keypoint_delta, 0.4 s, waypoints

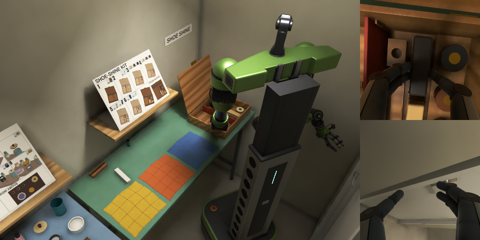R 957 1263 1208, 51 29 -81, -12 -91 -40, 66, tips 0 -42 145, 12 41 147, -12 41 146. L 301 1351 1726, -20 97 14, 60 1 80, 31, tips 0 24 145, 12 -24 146, -12 -24 146. Base. Camera 2240, 0 66 75, 100 0 0

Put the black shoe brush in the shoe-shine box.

R500500500500500500500500500t500499500i500500500m500500500 L499505500492501488510501512t500486495i500512496m500512497 B500500500
